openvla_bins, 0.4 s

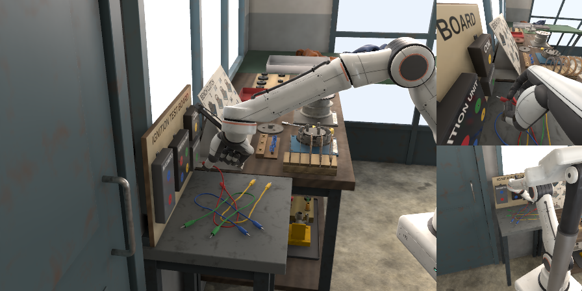R -24 63 1385, -46 72 52, 43 -33 84, 0, tips 25 50 155, 27 77 157, 9 63 93, -14 60 83, -30 58 76. Base. Camera 724, -1 -91 -41

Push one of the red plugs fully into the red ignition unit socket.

130 119 66 98 99 111 0 128 129 128 128 126 127 128 128 126 128 129 126 128 129 126 128 128 128
